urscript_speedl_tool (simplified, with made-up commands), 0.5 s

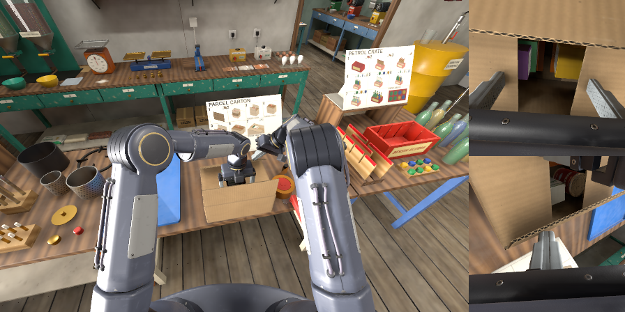R 87 575 568, -55 82 16, -83 -53 -18, 0. L 11 631 458, 1 100 -1, 98 -1 21, 110. Base. Head 0 45. Camera 1594, 0 71 71, 100 0 0

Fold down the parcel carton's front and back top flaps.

right: speedl(in_tool([0.038, -0.047, 0.067, 0.00, 0.21, -0.01]), a=5)
right: rq_move(255)
left: speedl(in_tool([0.001, 0.000, -0.006, 0.00, 0.00, 0.00]), a=5)
left: rq_move(0)
set_base([0.000, 0.000, 0.000])
set_head([0.00, 0.00])
